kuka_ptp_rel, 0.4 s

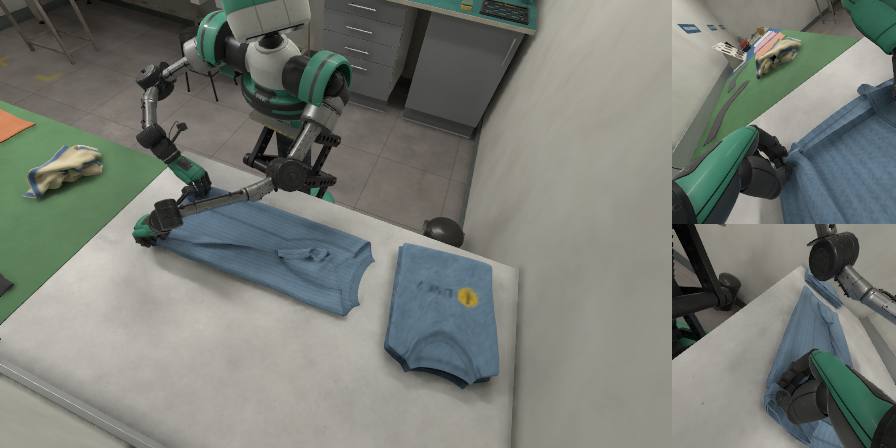R joints 58 47 -60 110 91 -69 -48, 412 -61 17, 0 3 -100, -14 99 3, 0, tips 15 44 121, 20 59 125, 4 59 124, -13 56 122, -28 58 109. L joints 65 5 -38 53 64 -75 -52, 625 -11 18, 1 -4 -100, -24 97 -4, 1, tips 16 -47 120, 20 -64 126, 4 -62 125, -13 -58 122, -28 -59 109. Torso joints 208. Base. Camera 820 665 856, -53 -26 -81, -53 85 7

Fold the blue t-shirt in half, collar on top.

R: PTP_REL {A1 0.01, A2 0.05, A3 0.07, A4 0.05, A5 0.05, A6 -0.04, A7 -0.01}
R: SET_thumb({thumb_x 0.3, thumb_y 1.4, thumb_z -0.7})
R: SET_index({index_x 0.3, index_y -2.8, index_z -1.3})
R: SET_middle({middle_x 0.5, middle_y -1.5, middle_z -0.6})
R: SET_ring({ring_x -0.1, ring_y -1.6, ring_z 0.2})
R: SET_little({little_x -0.1, little_y -1.4, little_z 0.0})
L: PTP_REL {A1 -0.12, A2 0.14, A3 0.00, A4 0.41, A5 -0.03, A6 -0.10, A7 0.20}
L: GRIP(0.0)
L: SET_thumb({thumb_x 0.0, thumb_y -1.3, thumb_z -0.6})
L: SET_index({index_x 0.4, index_y 2.1, index_z -0.5})
L: SET_middle({middle_x -0.4, middle_y 1.0, middle_z -0.8})
L: SET_ring({ring_x 0.0, ring_y 1.4, ring_z 0.1})
L: SET_little({little_x -0.1, little_y 2.5, little_z 0.0})
